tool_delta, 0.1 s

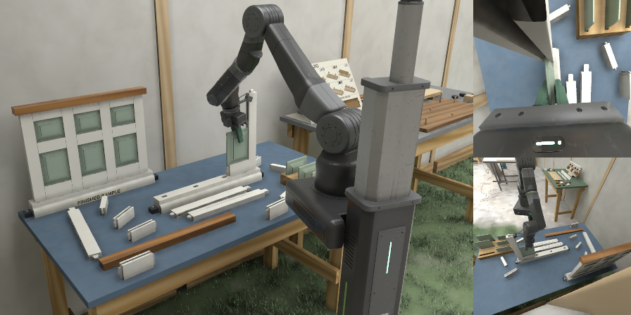R 7 620 1779, 20 96 17, 63 0 -78, 12. Base. Camera 821, 0 37 93, 100 0 0

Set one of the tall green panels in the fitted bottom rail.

R499499507500500500516
